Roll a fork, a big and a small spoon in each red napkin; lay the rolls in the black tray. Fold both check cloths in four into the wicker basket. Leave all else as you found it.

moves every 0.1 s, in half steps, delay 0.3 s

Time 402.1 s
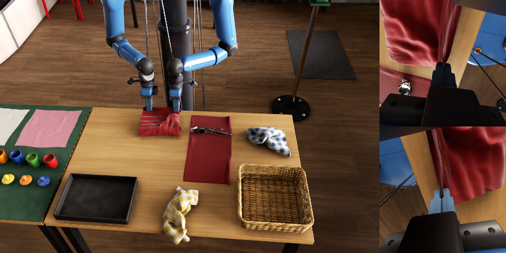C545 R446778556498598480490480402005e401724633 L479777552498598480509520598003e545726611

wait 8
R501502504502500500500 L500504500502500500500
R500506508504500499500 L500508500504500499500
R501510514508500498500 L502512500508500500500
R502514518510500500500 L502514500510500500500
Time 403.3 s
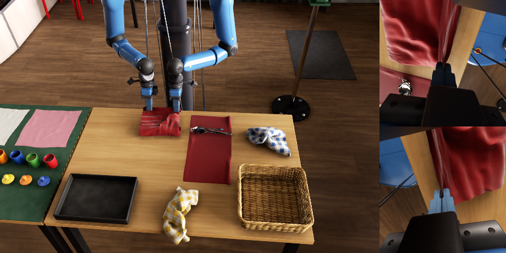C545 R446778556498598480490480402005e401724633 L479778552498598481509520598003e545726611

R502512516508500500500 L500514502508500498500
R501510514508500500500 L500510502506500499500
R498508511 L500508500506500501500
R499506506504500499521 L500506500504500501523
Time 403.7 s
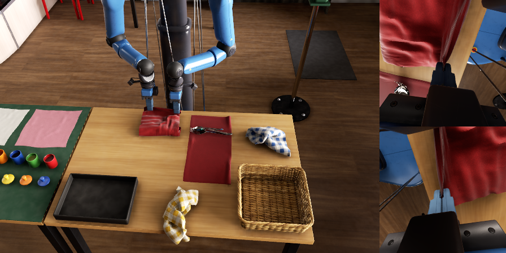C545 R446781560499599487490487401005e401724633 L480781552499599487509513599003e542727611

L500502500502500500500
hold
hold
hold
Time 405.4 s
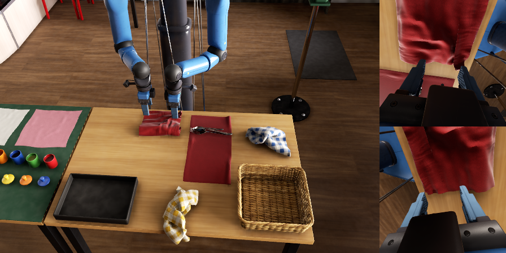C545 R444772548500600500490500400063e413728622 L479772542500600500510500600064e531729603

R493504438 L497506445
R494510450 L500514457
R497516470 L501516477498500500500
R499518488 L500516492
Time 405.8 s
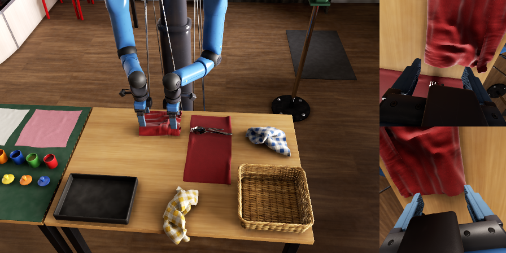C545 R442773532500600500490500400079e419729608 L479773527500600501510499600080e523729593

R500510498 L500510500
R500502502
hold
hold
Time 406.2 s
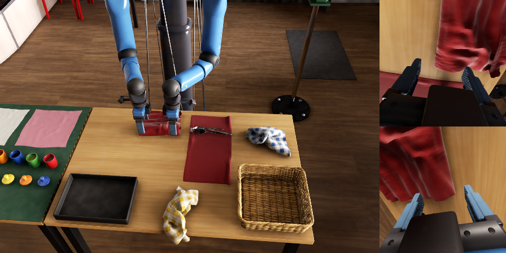C545 R441776526500600500490500400079e420729602 L478776523500600500510500600080e521729589

R500506502500500500503 L500506502
R499512504500500500504 L501512504
R498518509 L502518508
R498522509500500500505 L502522510
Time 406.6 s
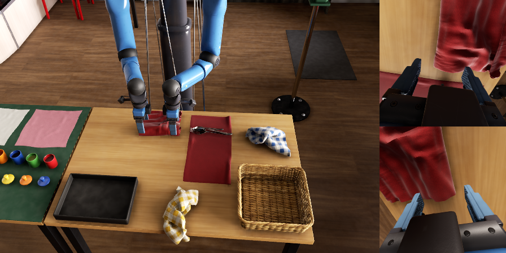C545 R441776526500600500490500400079e420729603 L478777523500600500510500600080e521729590

R498524507 L502524508
R498526507 L501526504
R499524502 L500524502
R500520500 L500518502
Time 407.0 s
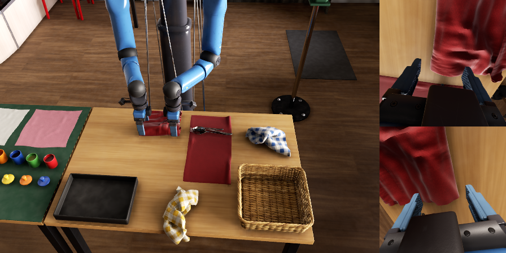C545 R441781528500600500490500400084e420729604 L479781524500600500510500600080e522729591

R502514500 L500514500
R500508500 L500510500
R500504500
hold
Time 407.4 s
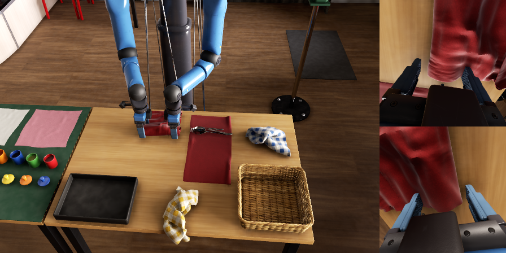C545 R441786528500600500490500400084e420729605 L479786525500600500510500600080e522729592

hold
R500498500500500500494 L500500500500500500494
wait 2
R500500500500500500494
hold
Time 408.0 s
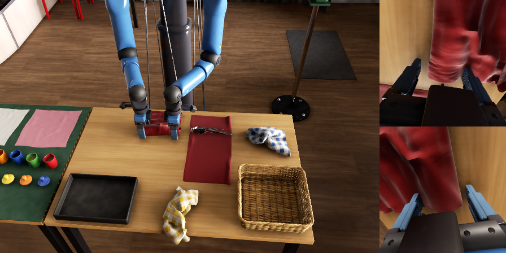C545 R441787528500600500490500400084e420729605 L479787525500600500510500600080e522729592

R500500500500500500494 L500498500500500500494
hold
R500500500500500500494 L500500500500500500494
hold
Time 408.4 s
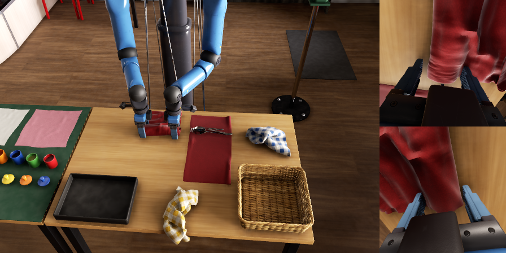C545 R441787528500600500490500400073e420729605 L479787525500600500510500600074e522729592

R500498500500500500494 L500500500500500500494
hold
R500500500500500500494 L500500500500500500494
hold
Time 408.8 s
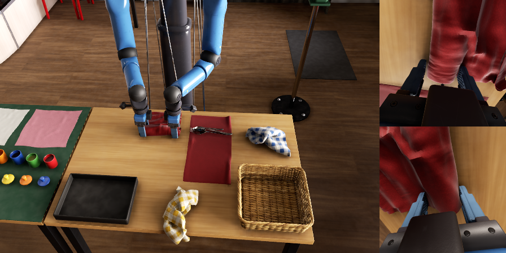C545 R441787528500600500490500400056e420729605 L479787525500600500510500600056e522729592

R500500500500500500494 L500500500500500500494
hold
R500500500500500500494 L500500500500500500494
hold
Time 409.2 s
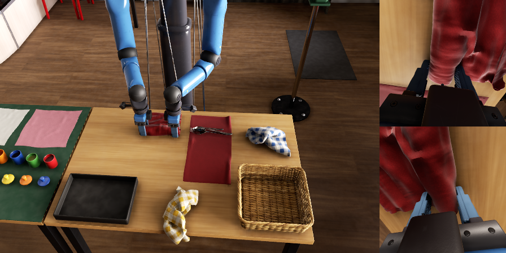C545 R441787528500600500490500400044e420729605 L479787525500600500510500600045e522729592

R500500500500500500494 L502500500500500500494
hold
R500500500500500500494 L500500500500500500494
hold
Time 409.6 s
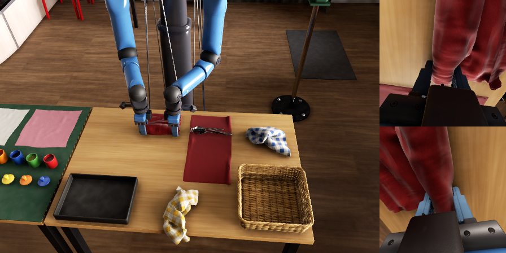C545 R441787528500600500490500400033e420729605 L479787525500600500510500600035e522729592

R500502500500500500494 L500500500500500500494
hold
R499502502500500500494 L500500500500500500494
hold
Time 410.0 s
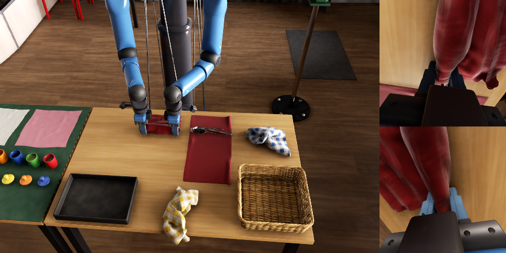C545 R441786528500600500490500400024e420729605 L479787525500600500510500600022e522729592

L500502500500500500494
R500502500
R500502500500500500494
hold
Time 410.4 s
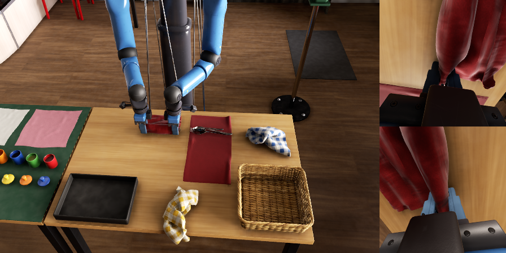C545 R441786528500600500491500400023e420729605 L479787525500600500510500600017e522729592

L500502502500502500495
L500502502500502500504
hold
hold
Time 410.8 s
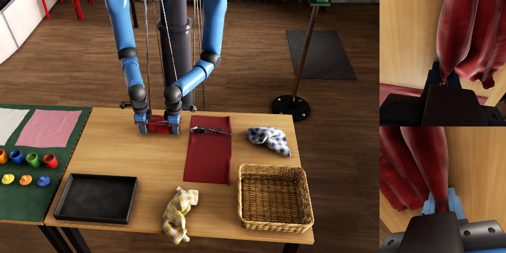C545 R441786528501600500491500400022e420729605 L479787525500600500509500600015e522729592

hold
hold
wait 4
R498492500 L500490502
R498478499 L500476502
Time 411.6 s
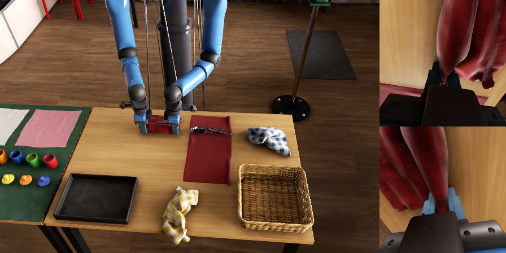C545 R441786528501600500491500400022e420729606 L479787525499600500509500600015e522729592

R499462496500502502504 L502462500
R499450496499500502500 L501450496498502500500
R498446492494500501500 L500446492494502499500
R498448484492500500500 L501448487492502500500
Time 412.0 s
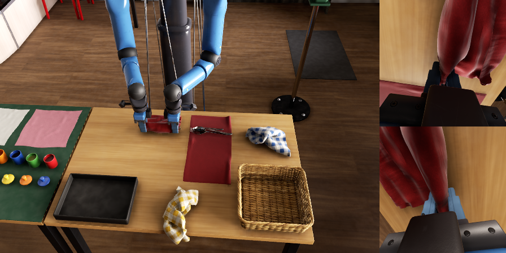C545 R441783528501600500491500400022e420729606 L479783525500600500509500600015e522729592

R497450478488500501500 L499450480488500501500
R496450474484500502500 L498450474486500501500
R495450472482500502500 L497450472484502500500
R496452468482500502500 L499454469482502500500
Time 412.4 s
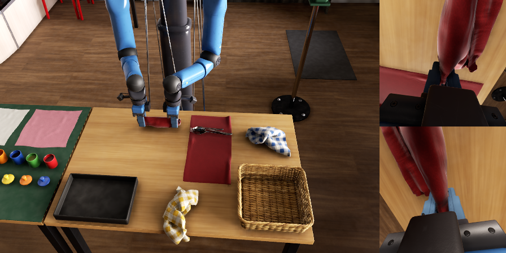C545 R441770525500600493491493401022e420729604 L479770521499600493509507599015e522729591

R497458462482500502500 L497460464480502503504
R497466453480502503500 L497464455480500501500
R496472448478502503500 L498472449480500501500
R495478446478500503500 L497478445478502501500
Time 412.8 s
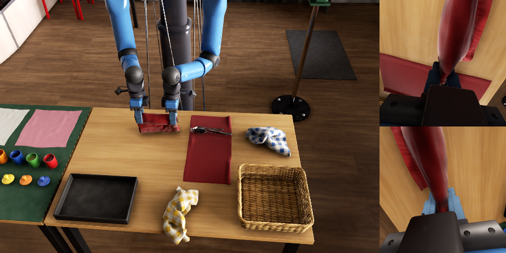C545 R440760518499598480491480403022e420729603 L478760514498598480509520597015e521729589

R495480446480500501500 L495482446478502501500
R495482446480500501500 L495482446478502501500
R495484446480500501500 L497484445480502501500
R495488444482502502500 L497490445482500502500
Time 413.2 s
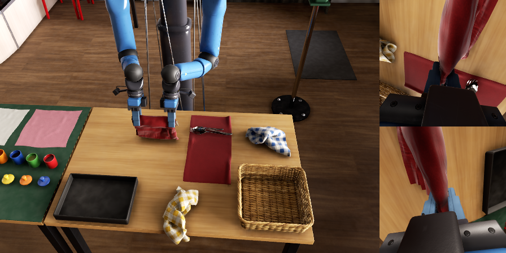C545 R439755506497593464491464407022e421729599 L477755502497593464509536593014e519728586

R495498444486502501500 L497500445484500502500
R496508450488500501500 L496510450488502501500
R497522472492500500500 L497524470492502500500
R499534496494502501500 L499536496494500499500
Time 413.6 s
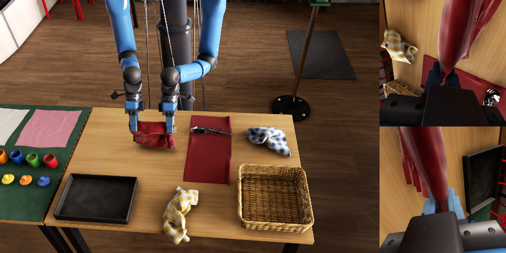C545 R438753494496588452492452413021e422728595 L476753490495588452508548587014e517727583

R500538518 L501540520
R502536534498500500504 L503538536498500500504
R504534542 L504536542
R504532542 L504534542498502500500
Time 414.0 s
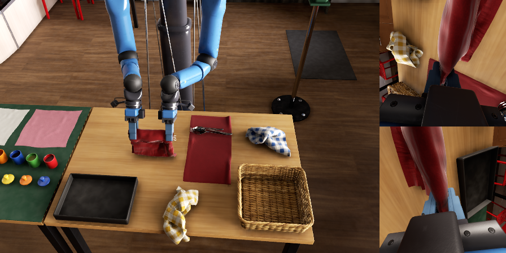C545 R437759490495585448492448415021e422728596 L475759487495585448508552585014e518728583

R504532540498500499500 L504534540
R504532540 L504534540498500499500
R502530541498500500500 L502532543498500499500
R502530543 L503530545498502500500
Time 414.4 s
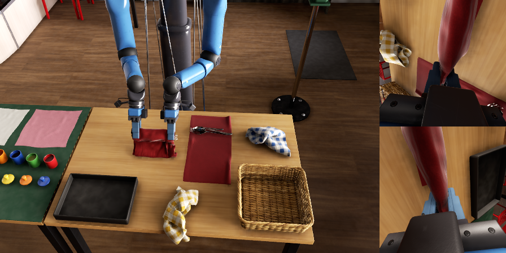C545 R438767500495584447492446416021e419729608 L476768497494585447508553584014e524729594

R504528542498500500500 L504530544498502500500
R504528542 L504530544
R502528543498502500500 L503528545498500499500
R502528543 L502528543
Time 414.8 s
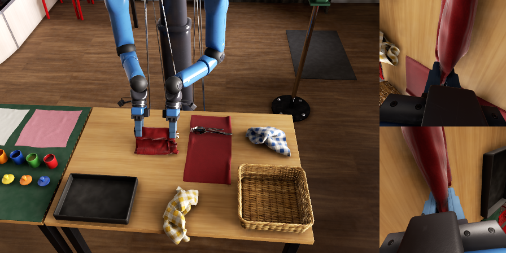C545 R439774510495584445492445417021e416729617 L477775506494584446508555583014e529729601

R503526538498500499500 L503526538498502500500
R503520530 L502520533498502500500
R501514522 L502514524
R502510516 L502510516
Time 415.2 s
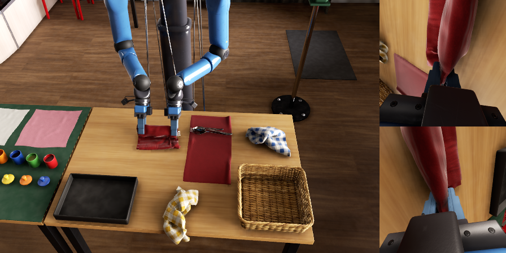C545 R440781519495583444492444418021e412727625 L478781515494583445507556583014e535728607

L502506508
hold
hold
hold
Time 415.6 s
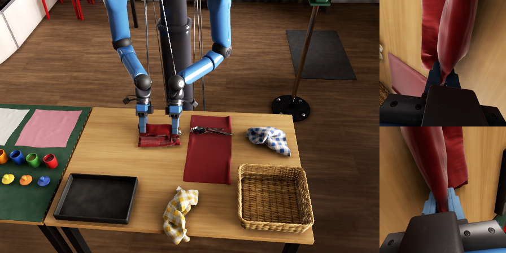C545 R440783523495582444492443418021e410726628 L478783519494583444508556582014e537728609

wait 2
R500498500500500500512 L500500500500500498520
R500496500500500500518 L500498500500500498526
R500496500 L500496500
R500494502500502500516 L500494502
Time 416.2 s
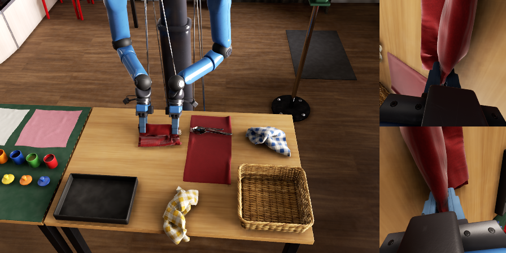C545 R440783522495582444492443418021e410726628 L478783519494583444508556582014e537728609

R500488508502502500500 L499488506
R499482515504500499500 L501482512502502501518
R501474522504500501500 L501474520504500501500
R502468526508500500500 L502468524506500499500
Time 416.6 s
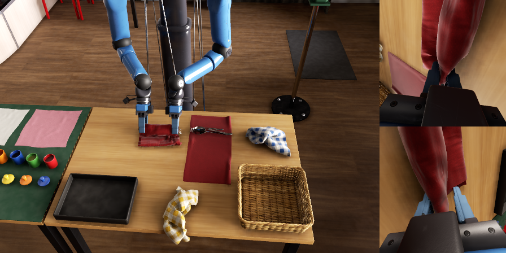C545 R441782522495582443492443418040e410726628 L479782519495583444508556582023e537728609

R503464512516500498500 L502466516512500499500
R504468493522500499500 L502468501520500499500
R506476474526500498500 L503474485524500498500
R508484463528500497497 L504484472528500497497
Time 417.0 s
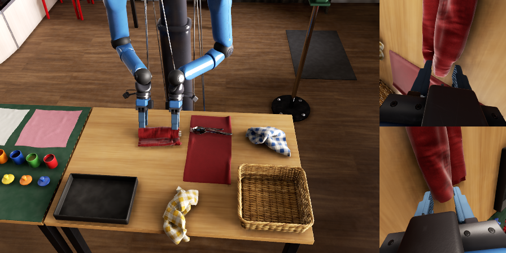C545 R441776527495585447492447416040e408726630 L479777523495584446508554584041e539727610

R507488459529500499500 L503488468528500497500
R505490460529500499500 L501488469528500497500
R503496460526500498500 L502494467526500498500
R503504460524500498497 L502502467526500498496
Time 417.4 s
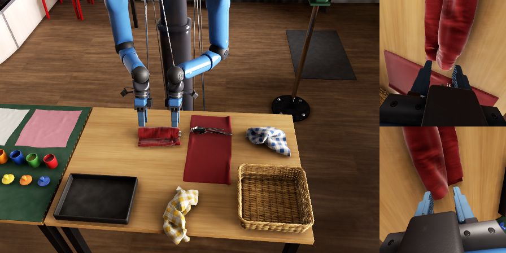C545 R442771523497593464491464407040e415729618 L480771521496593462509538592041e532729604

R503512460522500499500 L500512467524500498500
R501518463520500497500 L500518467522500497500
R500518467516500498500 L500518473518500498500
R500516473512500499500 L499516478514498499500
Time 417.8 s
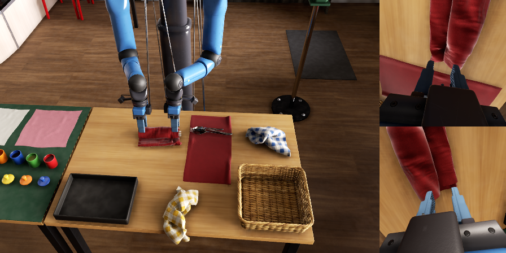C545 R443771512499599486490486402034e423728594 L480771513498599485510515598034e520728587

R500510482508500500500 L498512484510500500500
R500506490506500501497 L500506490506500501497
R501502496 L501502496
hold
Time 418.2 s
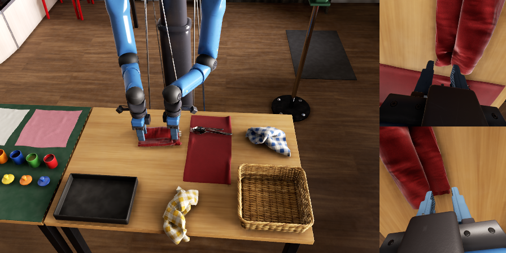C545 R443774506500600497490497401034e424726585 L479775507500600497510503600034e517727579

hold
R500500500
hold
hold
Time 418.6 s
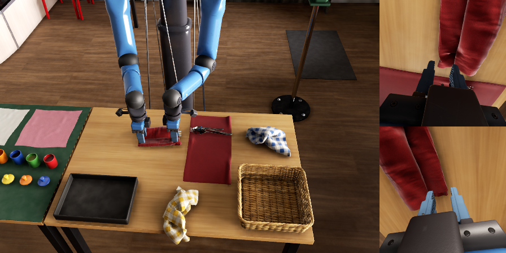C545 R443775505500600500490500400031e425725582 L480775506499600500510500600031e516726577

R500508500 L500508500
R500518500 L500518500500500500497
R500528500 L500528500
R500534500 L500534500
R500532502 L500534498
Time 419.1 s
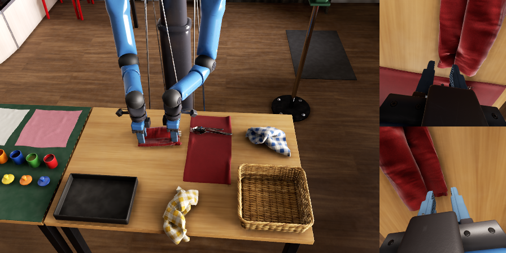C545 R443776504500600500490500400031e425725582 L479776506499600500510500600031e516726577

R500528500 L500528498
R500520500 L500520500
R500512500 L500512500
R500506500 L500506500
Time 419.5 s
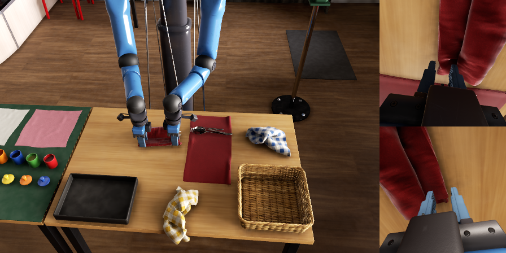C545 R443783504500600500490500400031e425725582 L479783506500600500510500600028e516726577

L500500500500500500497
hold
hold
L500500500
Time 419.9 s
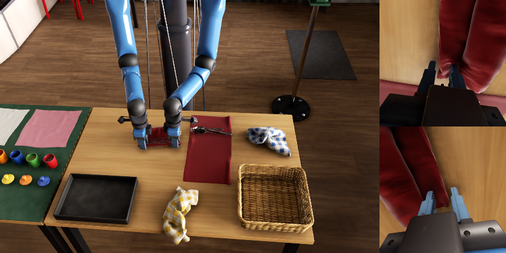C545 R443786504500600500490500400031e425725582 L479787505500600500510500600028e516726577

hold
hold
hold
hold
hold
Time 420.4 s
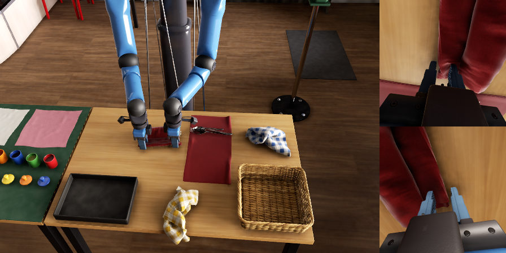C545 R443786504500600500490500400031e425725582 L479786505500600500510500600025e516726577

L500502500
R500502500 L500504500
R500504500 L500504500
R500502500500500500491 L500506500500500500495
R500500502 L500506502
R501500504500500500484 L501506506500500500488
R501500504 L501506506
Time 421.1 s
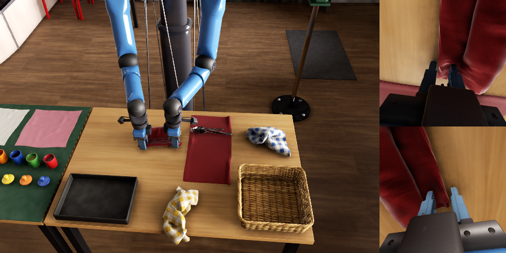C545 R443787504500600500490500400031e425725582 L479787505500600500510500600025e516726576

R499500504500500500490 L501504506500500500495
R499502504500500500494 L501504506
R501504504500500500494 L501506506500500498495
R501504504 L500506508500500498495
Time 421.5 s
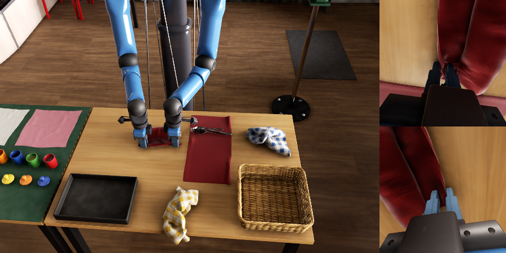C545 R443787505500600500490500400012e425725583 L479787506499600500510500600010e516726577

R501504506 L502506508502500500500
R501506504 L501504506
hold
L500506502
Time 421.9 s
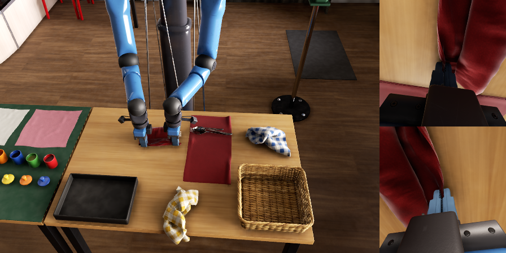C545 R443787506500600499490499400006e425726584 L479787507500600499509501600005e516726578

R498504500
hold
hold
R500496502 L502500501
R501488504 L503492503
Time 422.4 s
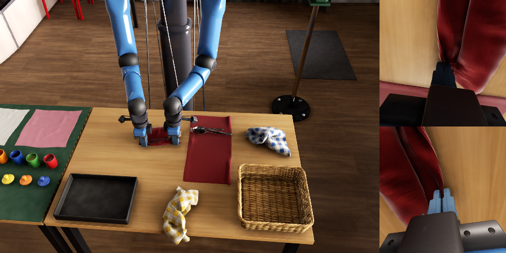C545 R443787506500600499490499400006e425726584 L479787507500600500509500600003e516726578

R500478508 L501482504498500500500
R501472512498500500500 L499474506
R502472518494500499500 L501472512496500501500
R501474522492500500500 L502476516492500500500
R500478525492500500500 L503480520490500500500
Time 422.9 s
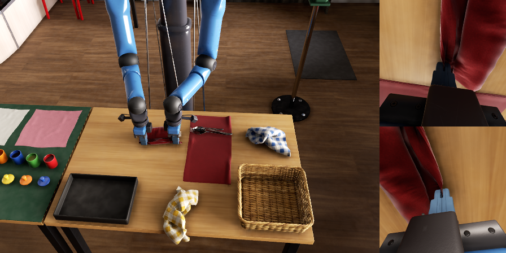C545 R443785507500600500490500400003e424726585 L480785508500600500509500600002e517727579

R500484527490500500500 L503482522488500501500
R498488527486500501500 L503486522484500502500
R499490529484500502500 L504490524482500500500
R501496531484500502500 L504494524482500500500
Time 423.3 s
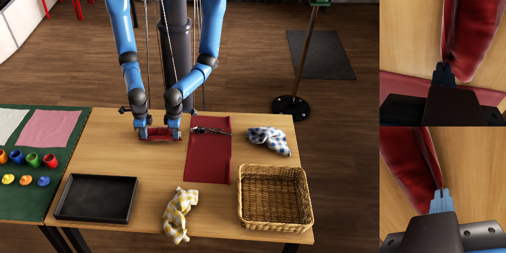C545 R443779512500600494490494401003e423728592 L480780511499600494509506599002e519728584

R501500531482500502500 L504498524482500502500
R501500529482500500500 L504500524482500502500
R501502529480500501500 L504502526480500501500
R501504529480500503500 L502504526482500500500
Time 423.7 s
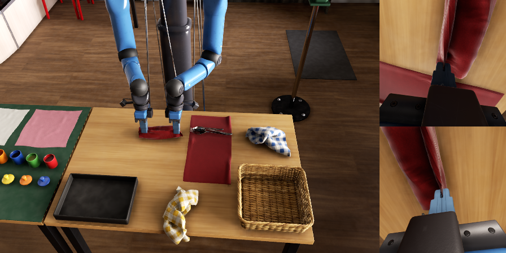C545 R443777519498598481491481402003e419729607 L481777517498598479509521597002e526729597

R501506529482500502500 L502504524484500500500
R500508525484500502500 L503504520484500502500
R500506518486500501500 L502504518488500501500
R501504514490500500500 L501504514492500500500
